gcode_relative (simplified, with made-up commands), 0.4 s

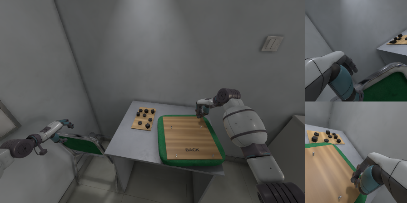R 857 -326 873, -2 1 -100, 91 43 -1, 0, tips 19 57 148, 33 60 153, 4 62 153. L 746 540 829, 49 -10 -87, -85 16 -50, 63, tips 21 -16 153, 29 -99 154, 6 -100 155. Base. Head 0 35. Camera 203 0 1462, 81 0 -58, 0 -100 0

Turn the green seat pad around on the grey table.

T1 G91 G1 X91.9 Y-1.3 Z-9.8 A-0.1 B-0.3 C1.3 S0.0
T1 M100 (thumb) -2.9 -23.4 9.3
T1 M100 (index) 1.8 16.4 7.5
T1 M100 (middle) -1.2 8.1 4.2
